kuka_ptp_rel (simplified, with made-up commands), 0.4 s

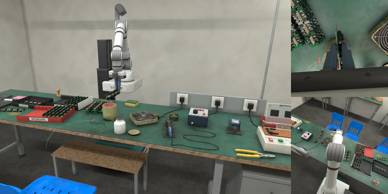R joints 73 31 96 0 53 20, 217 -534 195, 0 -1 -100, 100 -7 0, 8. Torso joints 466. Base. Camera 810 -1828 569, -28 91 -30, 96 29 0

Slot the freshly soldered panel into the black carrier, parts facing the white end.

GRIP(0.4)
SET_base({forward -99.1, left 0.6, turn_left -0.46})
